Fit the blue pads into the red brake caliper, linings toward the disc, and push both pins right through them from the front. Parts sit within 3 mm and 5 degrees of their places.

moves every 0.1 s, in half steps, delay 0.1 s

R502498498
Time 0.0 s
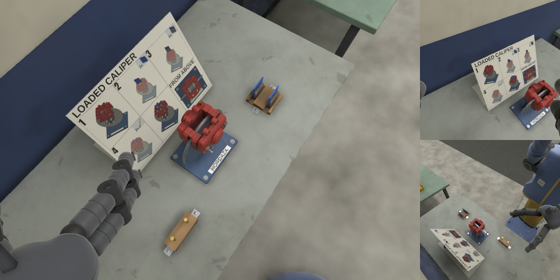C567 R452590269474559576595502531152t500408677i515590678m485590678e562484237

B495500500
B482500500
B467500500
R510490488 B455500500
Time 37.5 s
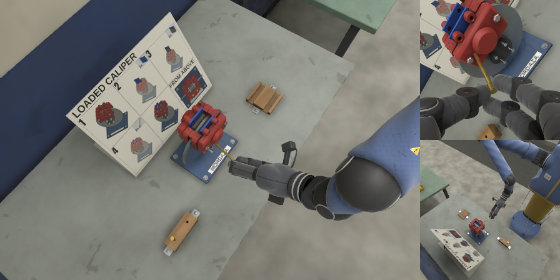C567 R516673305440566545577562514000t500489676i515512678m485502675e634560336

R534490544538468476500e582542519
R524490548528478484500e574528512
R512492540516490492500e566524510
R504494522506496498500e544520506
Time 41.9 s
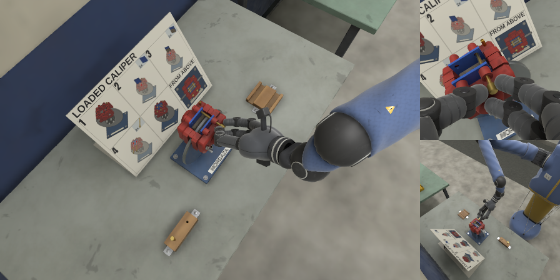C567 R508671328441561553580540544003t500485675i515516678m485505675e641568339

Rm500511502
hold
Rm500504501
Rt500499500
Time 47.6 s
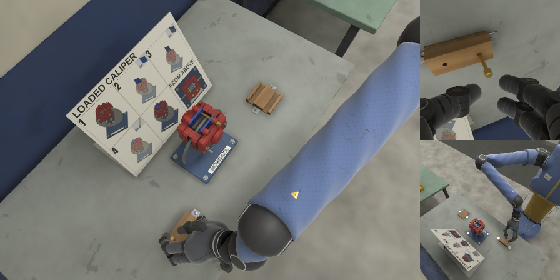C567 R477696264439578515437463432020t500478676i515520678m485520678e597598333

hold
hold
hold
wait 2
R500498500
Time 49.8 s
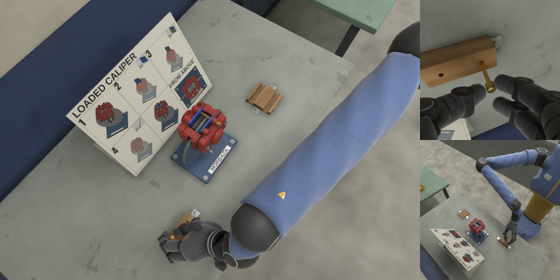C567 R474704265439578515437463432007t500484676i515514678m485514678e595603332

Rt500504500i500495500m500495500
Rt500501500i500499500m500498500
Rt500505498i500495498m500497499
Rt500510495i500491496m500494497
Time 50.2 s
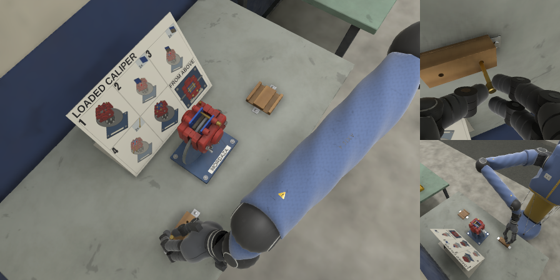C567 R474704265439578515437463432001t500487677i515512679m485509678e595603332

Rt500514493i500488494m500490495
Rm500492496
Rt500512495i500487495m500494498
Ri500489496
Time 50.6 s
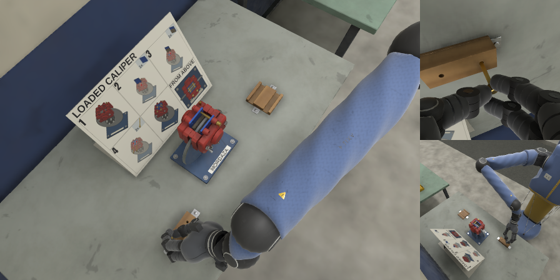C567 R474704264439578514437463432000t500491675i515509677m485503675e595603332

hold
Rt500509496i500491496m500496498
Rt500503499i500497499m500499500
Rt500499500i500501500m500501500
Rt500498500i500502500m500502500
Rt500497500i500504500m500504500
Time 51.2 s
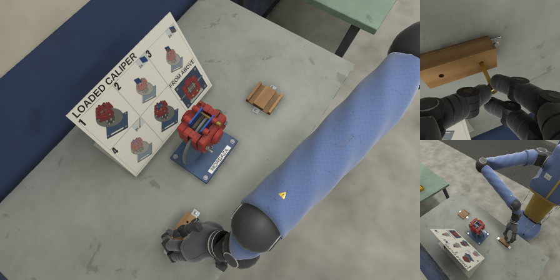C567 R474704264439578514437463432000t500490675i515510678m485504676e595603332

Rt500496500i500505500m500505500
Rt500490500i500509500m500511501
Rt500490501i500509500m500511502
Rt500494501i500505500m500509502
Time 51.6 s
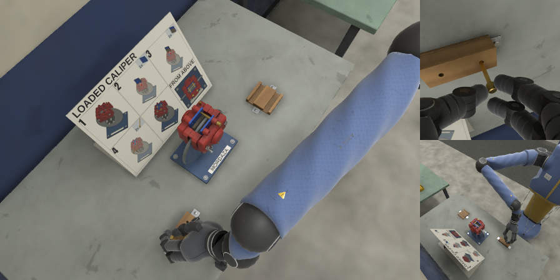C567 R474704265439578514437463432005t500485675i515515678m485509676e595603332

Rt500499501m500506501
Rm500503501
Ri500499500
hold
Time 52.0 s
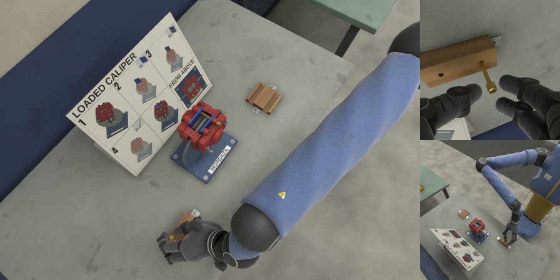C567 R474704265439578515437463432018t500479677i515520678m485519678e595603332

hold
R496498500
R494498504
hold
hold
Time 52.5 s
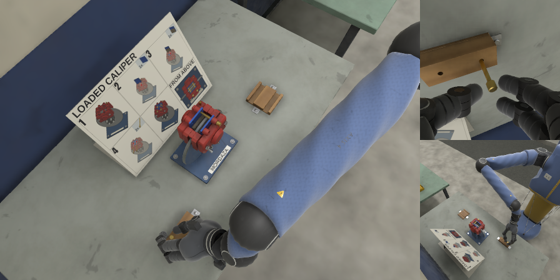C567 R473704265439578515437463432018t500479677i515519678m485519678e595604332

hold
Rt500505500i500496500m500495500
hold
Rt500505500i500496500m500495500
Rt500505500i500496500m500494500
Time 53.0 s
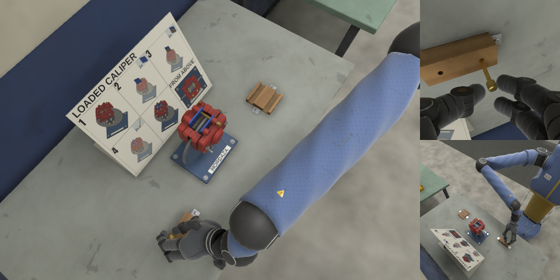C567 R473704265439578515437463432010t500484677i515516678m485515678e595604332

Rt500505500i500496500m500495500
Rt500505500i500496500m500494500
Rt500502499i500498499m500498499
Rt500507496i500494497m500495497
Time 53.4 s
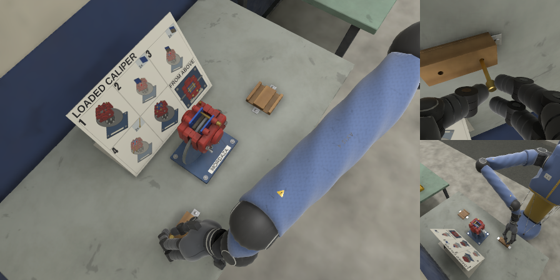C567 R473704265439578514437463432002t500487677i515515678m485509678e595604332

Rt500512493i500489495m500492495
Rt500514493i500488495m500491496
hold
Rt500511495i500487495
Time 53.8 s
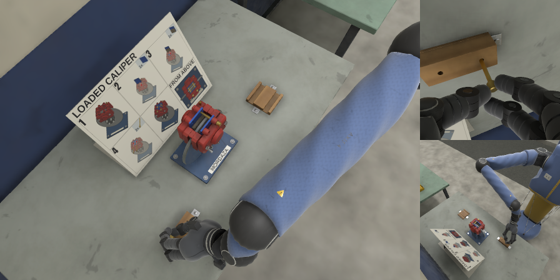C567 R473704265439578514437463432000t500490675i515515678m485503675e595604332

hold
hold
R500480498
R500460498
R500448496e508470500
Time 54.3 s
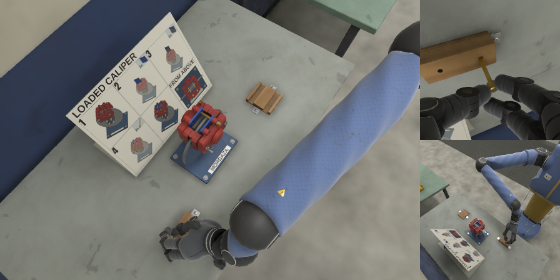C567 R473702265439578514437463432000t500490675i515514678m485503675e595603332

R502446498502498500500e510466502
R508440502510490498500e514452502
R514434510522480496500e514438500
R520442514534468492500
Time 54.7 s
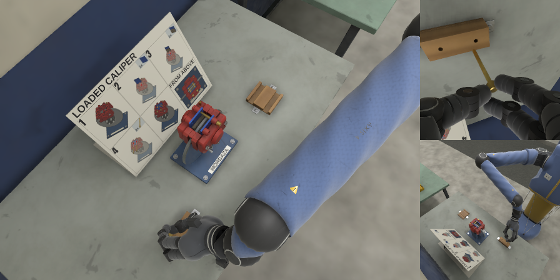C567 R474690266438577515440466427000t500490675i515514678m485503675e597594333

R526454518542460490500
R530470520544458488500
R530476522546458488500
R530484522546458488500e522464502
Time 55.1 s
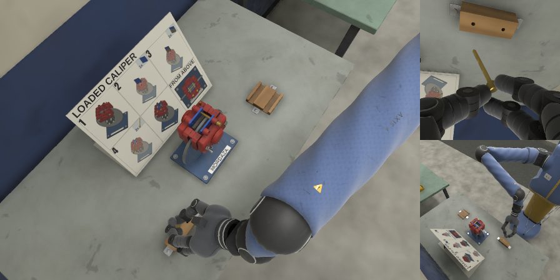C567 R480681271438576520464495407000t500490675i515514678m485503675e600583332

R530488522546458486500
R532488524546458486500
R532490522544460484500t500510496i500486495
R534490524544460484500
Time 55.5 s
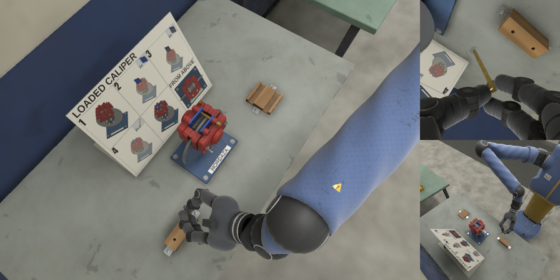C567 R487679277438574526495530405000t500490675i515514678m485503675e604575332

R532490524546460484500e524474502
R532490522546460482500e522474502
R532488522546460480500e522476502
R532490522546460480500t500511496i500485494e522480502
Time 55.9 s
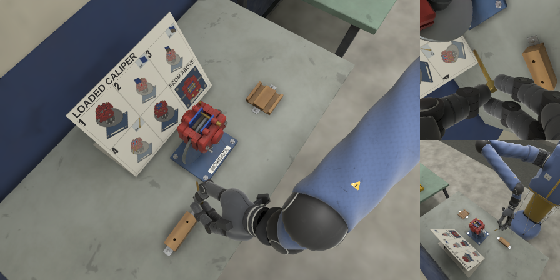C567 R494677282439572532528557423000t500490675i515514678m485503675e608570333

R532490524546460480500e526480502
R532490524544462480500e526482502
R534488524546462478500e524482502
R532488522546462476500e524484504
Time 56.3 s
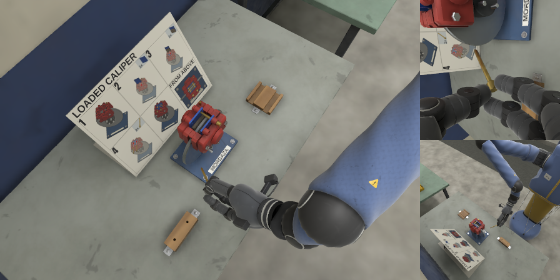C567 R501675288439570537555572457000t500490676i515514678m485503675e613564332

R532490522546462476500e526486504
R532490524544462476500e528486502
R532490524546464476500e526488504
R532490526546464474500e526490504
